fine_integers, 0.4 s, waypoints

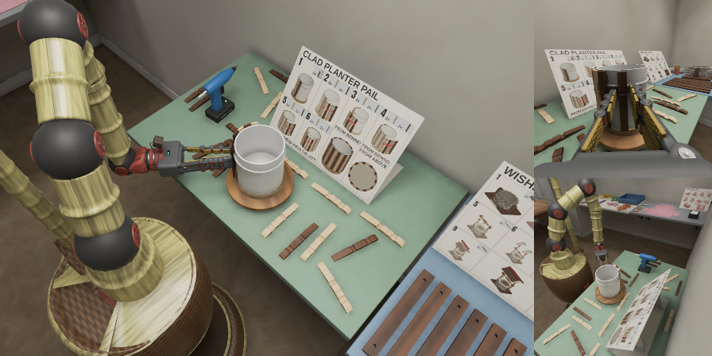R 402 53 151, 73 -68 0, -68 -73 0, 28. Base. Camera 23 -472 1001, 40 38 -83, 69 -72 0
40168,5312,15115,17811,-6999,17857,2751,0,0,0

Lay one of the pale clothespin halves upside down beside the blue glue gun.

37147,8198,15089,17815,-6998,17860,2751,1,2,0
